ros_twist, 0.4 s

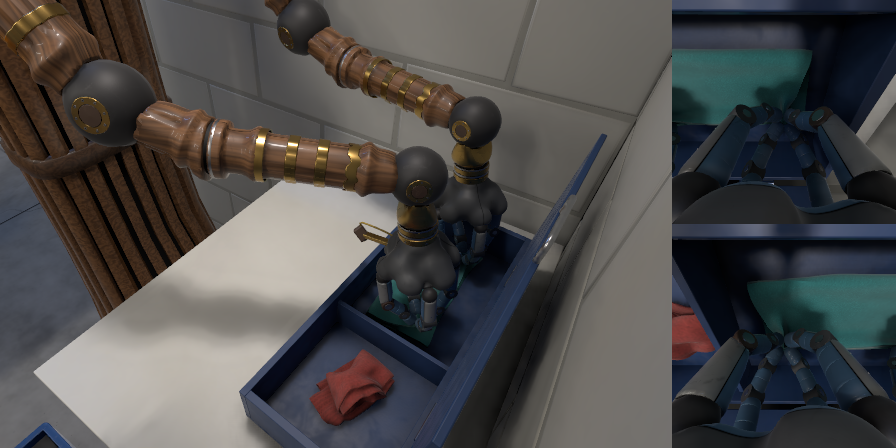R 763 15 47, 17 -1 -98, 73 67 12, 8, tips 0 -14 179, 14 0 178, 0 14 179, -14 0 178. L 773 206 46, 17 -1 -98, -66 74 -12, 6, tips 0 13 179, 16 0 178, 0 -13 178, -14 -1 180. Base. Camera 879 -431 667, -40 61 -68, 83 56 1

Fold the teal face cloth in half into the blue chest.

right_twist: {linear: {x: 0.000, y: 0.000, z: 0.000}, angular: {x: 0.00, y: 0.00, z: 0.00}}
right_gripper: {position: 0.054}
right_thumb: {thumb_x: 0.000, thumb_y: -0.096, thumb_z: 0.029}
right_index: {index_x: 0.113, index_y: -0.001, index_z: 0.045}
right_middle: {middle_x: 0.000, middle_y: 0.117, middle_z: 0.045}
right_ring: {ring_x: -0.114, ring_y: -0.001, ring_z: 0.044}
left_twist: {linear: {x: 0.000, y: 0.000, z: 0.000}, angular: {x: 0.00, y: 0.00, z: 0.00}}
left_gripper: {position: 0.054}
left_thumb: {thumb_x: 0.000, thumb_y: 0.100, thumb_z: 0.031}
left_index: {index_x: 0.111, index_y: 0.001, index_z: 0.045}
left_middle: {middle_x: 0.000, middle_y: -0.118, middle_z: 0.046}
left_ring: {ring_x: -0.120, ring_y: 0.000, ring_z: 0.046}
cmd_vel: {linear: {x: 0.000, y: 0.000}, angular: {z: 0.000}}
